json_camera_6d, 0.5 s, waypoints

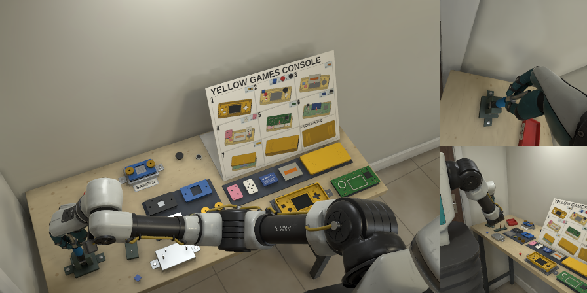R -356 233 1122, -3 59 81, -100 -1 -3, 8, tips 16 35 124, 24 58 125, 6 59 125, -9 40 58, -21 40 53. Base. Camera 1993, 4 -59 -80
{"arm": {"position": [-0.356, 0.233, 1.122], "rotation": [0.004, 0.807, -0.591, -1.000, -0.014, -0.027], "gripper": 0.008, "thumb": [0.016, 0.035, 0.124], "index": [0.024, 0.058, 0.125], "middle": [0.006, 0.059, 0.125], "ring": [-0.009, 0.040, 0.058], "little": [-0.021, 0.040, 0.053]}, "base": [0.000, 0.000, 0.000]}

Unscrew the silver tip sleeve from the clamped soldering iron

{"arm": {"position": [-0.356, 0.232, 1.123], "rotation": [0.814, 0.481, -0.325, -0.580, 0.642, -0.502], "gripper": 0.000, "thumb": [0.017, 0.050, 0.119], "index": [0.023, 0.051, 0.123], "middle": [0.006, 0.052, 0.122], "ring": [-0.009, 0.041, 0.057], "little": [-0.021, 0.041, 0.052]}, "base": [0.000, 0.000, 0.001]}
